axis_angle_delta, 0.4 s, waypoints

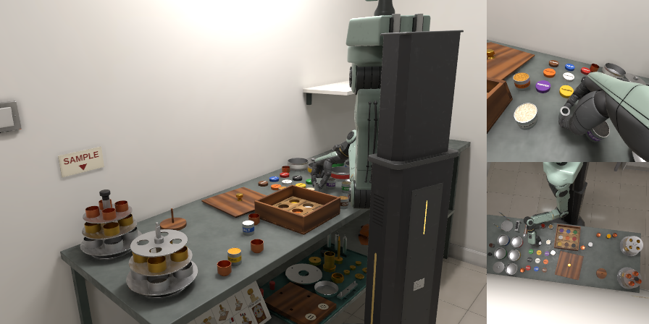R 439 -65 36, -5 37 -93, 99 13 0, 6, tips 20 38 148, 21 73 150, 8 53 84, -13 48 74. Camera -949 967 657, 86 -42 -28, -44 -89 -4

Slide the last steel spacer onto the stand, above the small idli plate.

position: 0.4 2.0 5.1; rotation: -0.05 -0.10 -0.99 1.1; gripper: 0.0; thumb: 0.1 1.2 -0.3; index: 0.2 -1.2 -0.4; middle: 0.0 0.0 -0.7; ring: 0.0 0.1 -0.5
